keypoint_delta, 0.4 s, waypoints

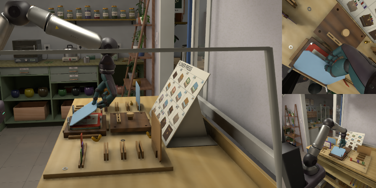R -184 310 1160, -66 74 -10, 73 67 13, 0, tips 15 38 123, 23 52 125, 6 52 125, -10 43 56, -22 42 51. Base. Camera 427, 0 23 97, 100 1 0

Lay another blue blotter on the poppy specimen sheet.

R516540501500501500500501500t500509497i499496498m500495497r500499500l500500500
